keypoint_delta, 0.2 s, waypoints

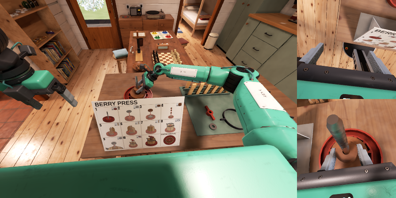R -75 499 484, -71 70 -8, -13 -1 99, 50. L -319 280 196, 1 100 0, 100 -1 9, 110. Base. Camera 616, 0 79 62, 100 0 0

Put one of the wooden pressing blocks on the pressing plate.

R500504499503500482498500518 L500500500500500501500500501
